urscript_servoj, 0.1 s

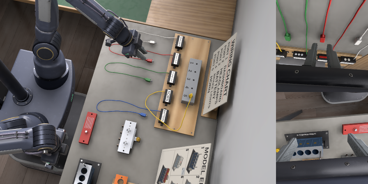R joints -28 -15 -9 115 -21 87 21, 271 -239 172, 0 0 -100, 0 100 0, 110. L joints 13 7 8 123 -49 19 34, 466 282 55, 57 2 -82, -5 100 -1, 20. Torso joints 329. Base. Camera 604 -426 1420, -8 36 -93, 97 23 0
servoj([-0.4806, -0.2682, -0.1578, 2.0093, -0.3726, 1.5210, 0.3731]) # right
rq_move(0) # right
servoj([0.2338, 0.1147, 0.1318, 2.1421, -0.8639, 0.3341, 0.5852]) # left
rq_move(209) # left
set_torso([0.329])
set_base([0.000, 0.000, 0.0000])

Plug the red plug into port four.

servoj([0.2184, 0.1337, 0.1104, 2.1468, -0.9425, 0.3174, 0.6498]) # left
set_base([0.000, 0.000, 0.0003])
